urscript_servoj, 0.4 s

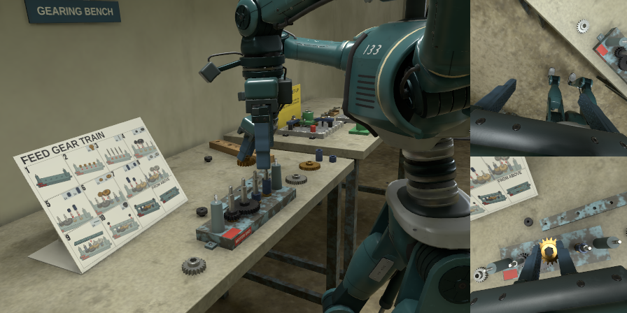R joints 102 28 -110 126 -112 90 -53, 406 -117 181, 42 -23 -88, -46 -89 1, 27. L joints -14 129 27 129 -55 74 -132, 324 262 307, 0 0 -100, 0 -100 0, 110. Torso joints 484. Base. Camera 282 873 492, 15 -94 -30, -99 -13 -6
servoj([1.7874, 0.4839, -1.9118, 2.1949, -1.9584, 1.5664, -0.9268]) # right
rq_move(193) # right
servoj([-0.2469, 2.2456, 0.4690, 2.2475, -0.9594, 1.2845, -2.3098]) # left
rq_move(0) # left
set_torso([0.484])
set_base([0.000, 0.000, 0.0000])

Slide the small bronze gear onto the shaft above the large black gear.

servoj([1.7882, 0.4853, -1.9114, 2.1962, -1.9581, 1.5669, -0.9269]) # right
rq_move(255) # right
servoj([-0.2468, 2.2466, 0.4701, 2.2485, -0.9590, 1.2836, -2.3083]) # left
set_base([0.014, 0.059, -0.1002])
